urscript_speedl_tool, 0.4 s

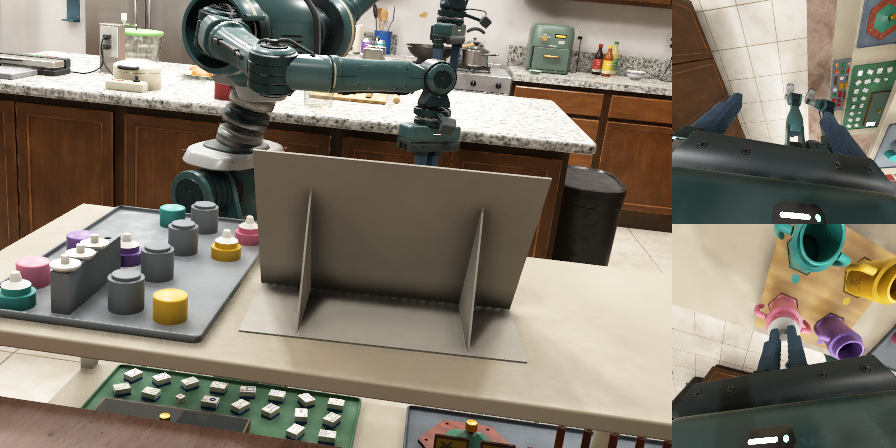R 196 351 1434, 0 100 -1, -89 -1 -45, 11. L 288 184 1960, 0 100 0, -47 0 -88, 110. Base. Camera 494, 2 29 96, 100 -8 0

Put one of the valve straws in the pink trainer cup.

speedl(in_tool([0.001, -0.001, 0.015, 0.00, 0.00, 0.00]), a=5) # right
rq_move(198) # right
speedl(in_tool([0.000, 0.000, 0.000, 0.00, 0.00, 0.00]), a=5) # left
rq_move(0) # left
set_base([0.000, 0.000, 0.000])
